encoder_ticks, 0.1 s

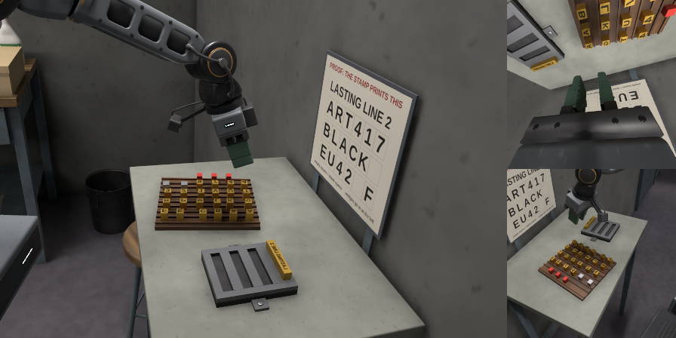R joints -25 25 91 -10 46 28, 565 207 1017, 34 2 -94, -5 100 1, 23. Torso joints 477. Camera 512 -533 1369, 9 89 -45, 99 -6 8
1766,2336,3080,1933,2566,2368,23,477

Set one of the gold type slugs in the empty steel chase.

1777,2399,3065,1906,2488,2384,23,477
